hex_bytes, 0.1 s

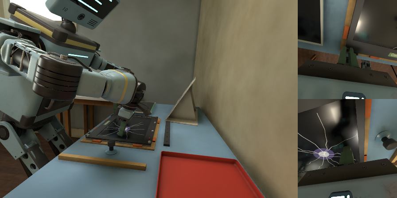R -107 287 662, -26 97 3, -13 0 -99, 0. L -195 282 981, 0 100 0, -13 0 -99, 9. Base. Camera 311, 1 19 98, 100 -5 0

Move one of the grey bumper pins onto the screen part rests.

800800800800800800FF28008007D6800800800FFF800800800
